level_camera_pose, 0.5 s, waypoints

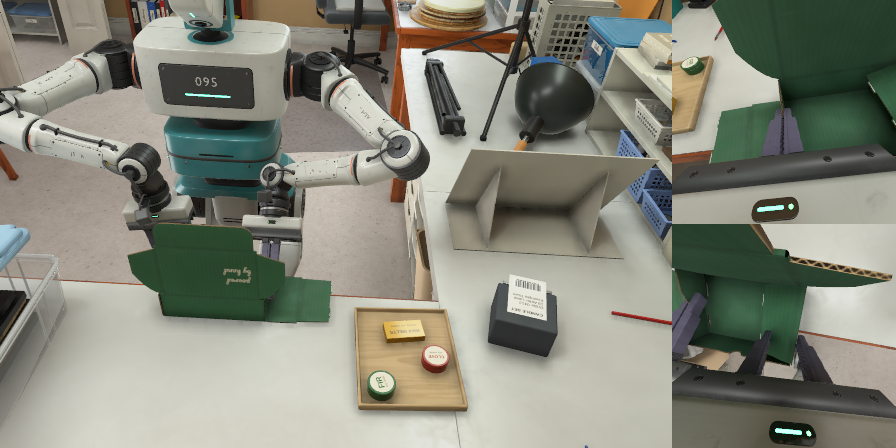R -308 807 858, 16 99 -1, -99 16 5, 47. L -116 842 812, -3 63 -77, -100 0 4, 2. Base. Camera 871, 2 62 78, 100 -4 0
R423702464516599499401516505047 L471710453497563423400500504002 B500500500

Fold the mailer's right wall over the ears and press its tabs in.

R423711465500600500400500505037 L471710453496564423400500504000
